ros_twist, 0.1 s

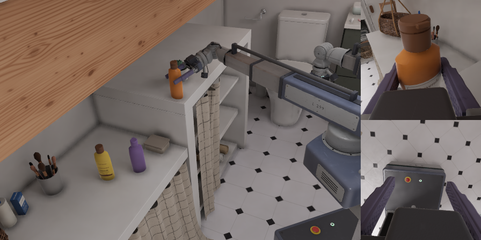R 466 -27 869, 0 0 -100, 0 -100 0, 80. L 622 600 1048, -27 93 -25, 96 28 0, 57. Camera -620 887 1733, 79 -19 -58, -29 -95 -8

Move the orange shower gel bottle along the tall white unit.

right_twist: {linear: {x: 0.000, y: 0.000, z: 0.000}, angular: {x: 0.00, y: 0.00, z: 0.00}}
right_gripper: {position: 0.080}
left_twist: {linear: {x: 0.010, y: -0.023, z: 0.032}, angular: {x: 0.13, y: 0.04, z: 0.00}}
left_gripper: {position: 0.049}
